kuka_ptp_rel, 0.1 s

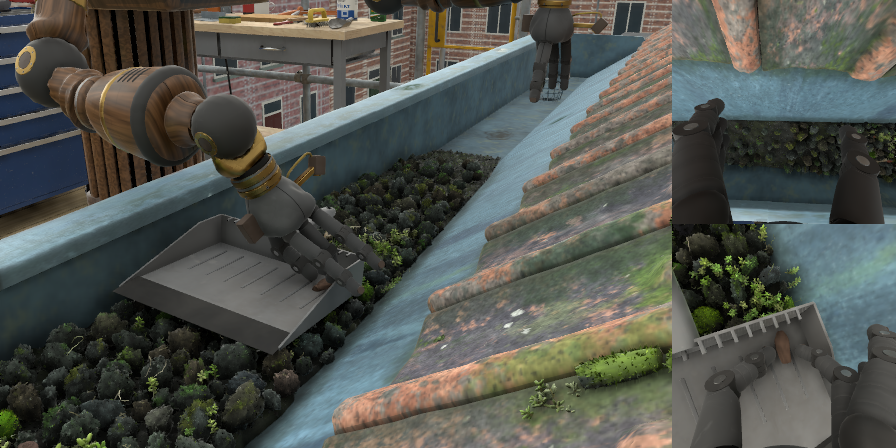R joints 7 30 81 52 -71 5, 557 -378 808, 34 34 -88, 93 -28 25, 22, tips 0 -19 144, 23 93 136, 0 21 146, -23 93 137. L joints 49 0 57 0 -106 90, 699 237 968, 0 0 -100, 0 -100 0, 126, tips 0 76 145, 23 -74 147, 0 -74 147, -23 -74 147. Torso joints 835. Camera 960 -1055 1195, -45 81 -38, 87 48 0

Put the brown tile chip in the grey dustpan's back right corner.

R: PTP_REL {A1 -0.05, A2 0.16, A3 0.73, A4 -0.02, A5 -0.41, A6 0.57}
R: GRIP(29.3)
R: SET_thumb({thumb_x 0.0, thumb_y -0.9, thumb_z 0.1})
R: SET_index({index_x 0.0, index_y 1.3, index_z -1.7})
R: SET_ring({ring_x 0.0, ring_y 1.3, ring_z -1.7})
L: PTP_REL {A1 -0.02, A2 0.00, A3 0.05, A4 0.00, A5 -0.02, A6 0.00}
